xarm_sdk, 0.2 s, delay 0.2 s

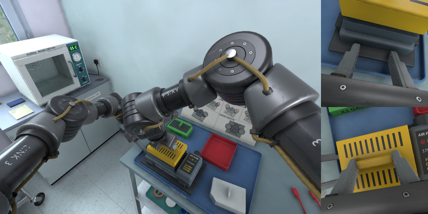R 551 11 981, 43 -25 -87, -51 -86 0, 57. L 601 89 889, -39 -67 -64, -86 51 0, 49. Base. Camera 135 7 1478, 79 6 -61, 7 -100 0
right.set_servo_cartesian([551.3, 11.0, 980.7, -179.9, -29.6, -30.7])
right.set_gripper_position(438)
left.set_servo_cartesian([600.7, 89.0, 888.8, -179.9, -50.5, -120.4])
left.set_gripper_position(379)
base.move(0.0, 0.0, 0.0)

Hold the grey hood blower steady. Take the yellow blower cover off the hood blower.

right.set_servo_cartesian([551.2, -15.5, 1015.0, -180.0, -29.5, -30.7])
right.set_gripper_position(363)
left.set_servo_cartesian([599.9, 88.8, 880.7, -179.8, -49.8, -120.5])
